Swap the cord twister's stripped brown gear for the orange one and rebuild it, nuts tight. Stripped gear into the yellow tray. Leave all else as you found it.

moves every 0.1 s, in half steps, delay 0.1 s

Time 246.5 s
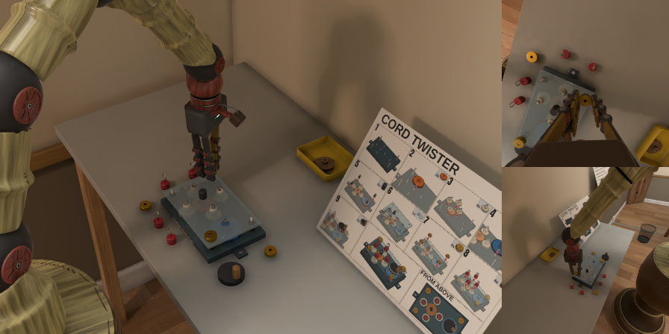C539 R474743536500600500550500586024e440597471

hold
hold
R497500496500530500500
R497500496500560500500
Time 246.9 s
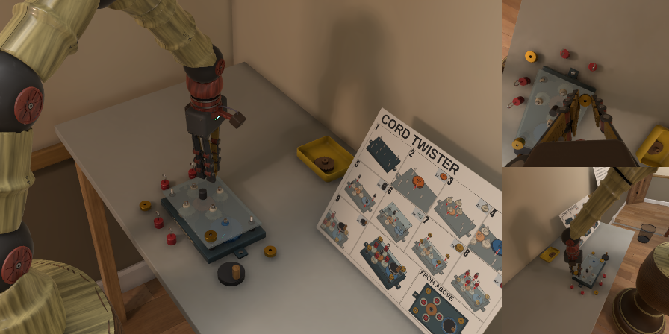C539 R474744536500600500550500586024e440597471

R497500496500582500500
R497500496502598502500
R497500496502606502500
R497500496500606502500
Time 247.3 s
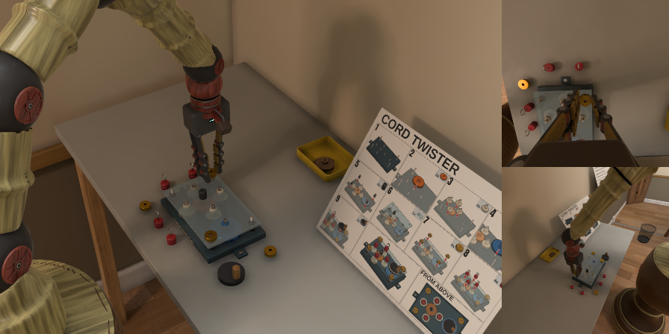C539 R475744536500600500589500546024e440597471

R497500496500606502500
R497498496502606502500
R497498496502606502500
R497498496500608502500
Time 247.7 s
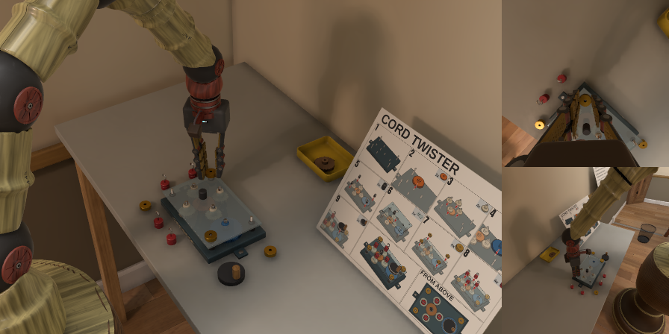C539 R475744536501600500596499471024e440597471

R496498499500608502500
R496498499502606502500
R498498498502606502500
R498498498503606504500
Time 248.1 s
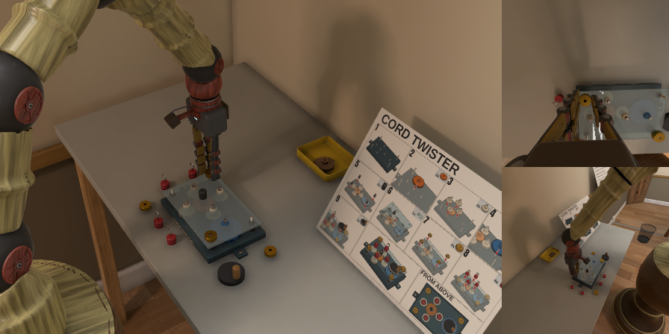C539 R475744535501600500546499411024e440597471

R498498498502606502500
R498498498502606502500
R498498498502606502500
R498498498502606502500
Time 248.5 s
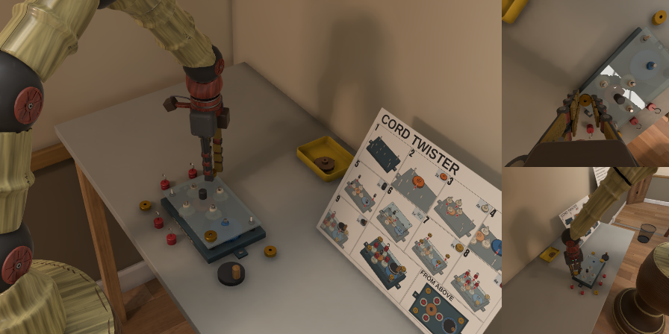C539 R475744535500600499471499404024e440598471

R498498498502606500500
R498498498502606500500
R498498498502606502500
R498498498502604502500
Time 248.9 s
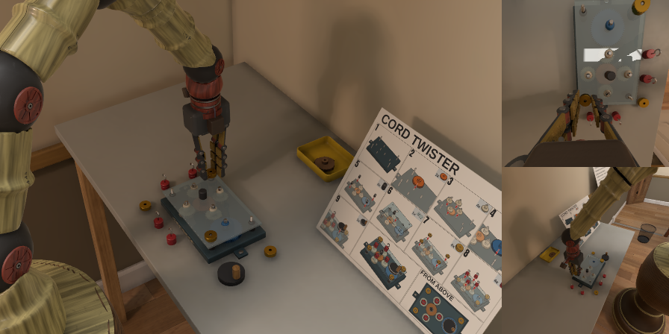C539 R474744535500600499412500453024e440598471

R498498498502592500500
R498498498502572500510
R498498498502540500508
R500498498500506500500
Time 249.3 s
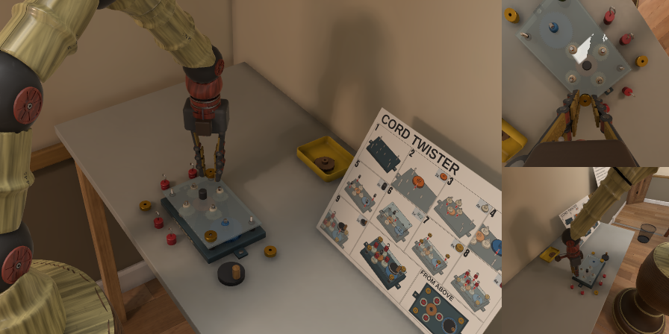C539 R474744535500600500401500517024e440598471

R500498498500470500500
R500496498500440500500
R499494496500416500500
R499494496500400500500
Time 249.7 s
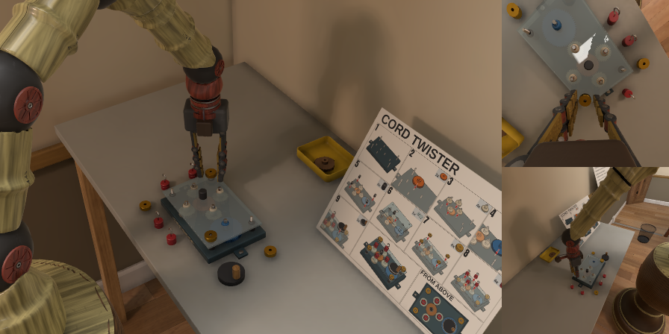C539 R474744536500600500400500500033e440598471

R500496498500392500500
R500496498500392498500
R500496498500392498500
R497496496500392500500
